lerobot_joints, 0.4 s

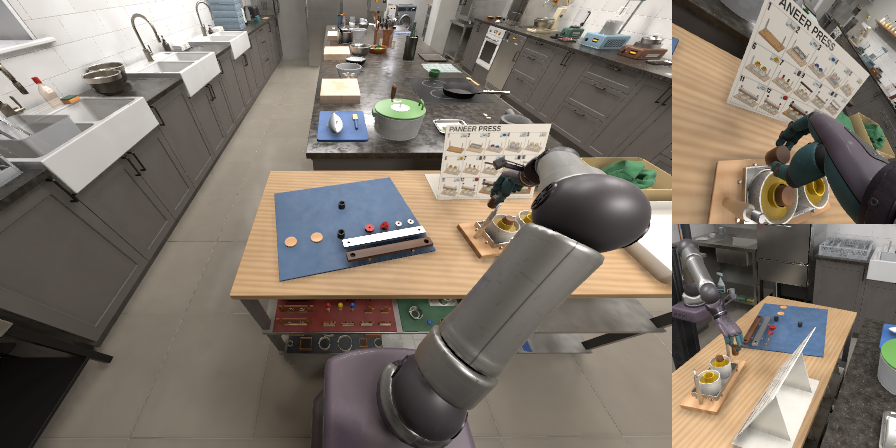R joints 46 40 7 66 13 40 -30, 595 -395 1004, 0 0 -100, 94 -33 0, 22, tips 15 28 124, 24 65 125, 6 66 125, -10 42 56, -22 42 51. Torso joints 626. Base. Head 0 48. Camera 21 152 1511, 67 0 -74, 0 -100 0
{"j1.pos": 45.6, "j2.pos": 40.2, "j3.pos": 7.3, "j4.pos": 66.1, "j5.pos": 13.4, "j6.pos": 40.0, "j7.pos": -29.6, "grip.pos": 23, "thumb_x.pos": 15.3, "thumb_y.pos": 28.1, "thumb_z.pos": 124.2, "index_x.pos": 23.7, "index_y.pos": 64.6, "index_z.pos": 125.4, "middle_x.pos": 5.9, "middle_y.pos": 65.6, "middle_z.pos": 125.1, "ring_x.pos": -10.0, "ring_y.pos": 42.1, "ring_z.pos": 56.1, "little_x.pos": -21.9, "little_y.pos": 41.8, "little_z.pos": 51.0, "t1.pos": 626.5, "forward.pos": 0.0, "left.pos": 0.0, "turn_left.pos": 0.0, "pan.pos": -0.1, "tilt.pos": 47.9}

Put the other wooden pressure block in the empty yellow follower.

{"j1.pos": 48.8, "j2.pos": 48.1, "j3.pos": 0.4, "j4.pos": 49.5, "j5.pos": 12.1, "j6.pos": 47.0, "j7.pos": -20.8, "grip.pos": 8, "thumb_x.pos": 17.4, "thumb_y.pos": 48.9, "thumb_z.pos": 118.0, "index_x.pos": 22.0, "index_y.pos": 54.1, "index_z.pos": 122.4, "middle_x.pos": 5.4, "middle_y.pos": 55.4, "middle_z.pos": 121.2, "ring_x.pos": -10.5, "ring_y.pos": 41.6, "ring_z.pos": 56.7, "little_x.pos": -21.5, "little_y.pos": 41.8, "little_z.pos": 50.9, "t1.pos": 626.5, "forward.pos": 0.0, "left.pos": 0.2, "turn_left.pos": 0.0, "pan.pos": -0.2, "tilt.pos": 47.9}
